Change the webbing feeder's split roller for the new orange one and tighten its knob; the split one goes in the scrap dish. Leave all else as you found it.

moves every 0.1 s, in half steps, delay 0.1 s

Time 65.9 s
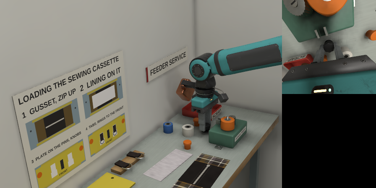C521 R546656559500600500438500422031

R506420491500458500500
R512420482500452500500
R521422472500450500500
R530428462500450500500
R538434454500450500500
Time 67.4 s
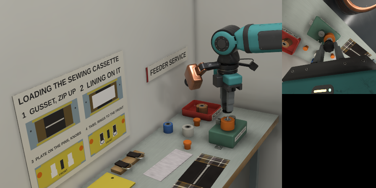C521 R561632539500600500529500404031

hold
hold
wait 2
R500502500
R500508500
R500512498
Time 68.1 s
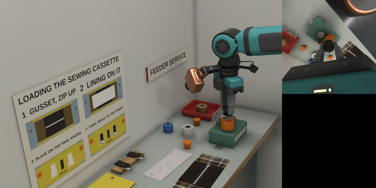C521 R561634539500600500532500405031

R502514499
R502512499
R502510500
hold
R500504498500502502500
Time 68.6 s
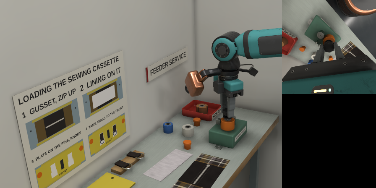C521 R561637539500600500532500405031

R500500498500522502500
R500500500500548502500
R502500500500584500500
R502500500500612500500
R502500500500630500500
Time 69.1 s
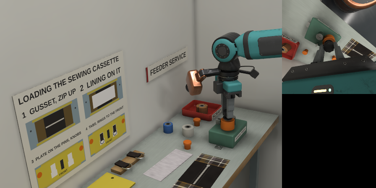C521 R561637539500600500505500400031

R502500500500636500500
R502500500500638500500
R502500500500638502500
R504500501500638502500
R504500501500638500500
